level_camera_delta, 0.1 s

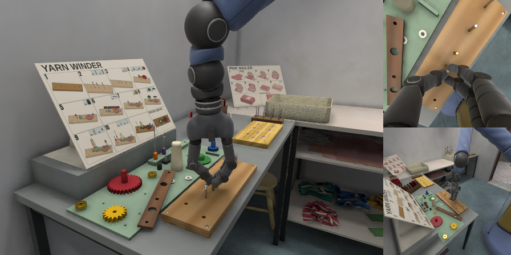R 55 308 580, 9 99 8, 100 -9 0, 0, tips 0 -10 176, 15 11 178, -15 4 176. Base. Camera 373, 0 29 96, 100 0 0

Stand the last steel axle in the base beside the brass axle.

R499501500t500498500i500502500m500502500 B500500500
